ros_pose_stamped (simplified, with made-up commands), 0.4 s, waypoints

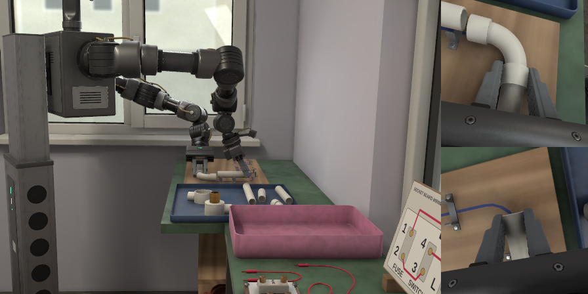R 592 -300 44, 36 -23 -91, -54 -84 0, 23. L 470 -164 30, -40 -63 -67, -85 53 0, 29. Base. Camera -471 -1661 437, 56 81 -17, 82 -57 2
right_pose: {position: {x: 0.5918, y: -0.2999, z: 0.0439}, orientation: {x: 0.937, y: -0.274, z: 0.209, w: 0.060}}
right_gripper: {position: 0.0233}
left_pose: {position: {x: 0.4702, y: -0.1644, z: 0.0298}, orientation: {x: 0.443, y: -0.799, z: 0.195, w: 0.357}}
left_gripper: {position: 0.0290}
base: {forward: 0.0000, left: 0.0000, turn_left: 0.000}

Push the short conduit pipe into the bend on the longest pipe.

right_pose: {position: {x: 0.5900, y: -0.2988, z: 0.0315}, orientation: {x: 0.937, y: -0.274, z: 0.210, w: 0.059}}
right_gripper: {position: 0.0000}
left_pose: {position: {x: 0.4704, y: -0.1645, z: 0.0286}, orientation: {x: 0.443, y: -0.799, z: 0.195, w: 0.357}}
left_gripper: {position: 0.0000}
